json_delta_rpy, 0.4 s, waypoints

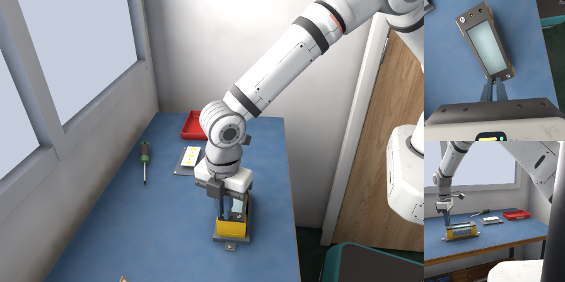R 511 417 882, 0 -1 -100, -100 5 0, 8. Camera 318 852 1371, 38 -76 -54, -90 -43 -3

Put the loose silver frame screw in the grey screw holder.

{"arm": {"position": {"x": 0.1, "y": 0.1, "z": -0.3}, "rotation": {"roll": 0.2, "pitch": 0.6, "yaw": 58.1}, "grip": 0.00}}
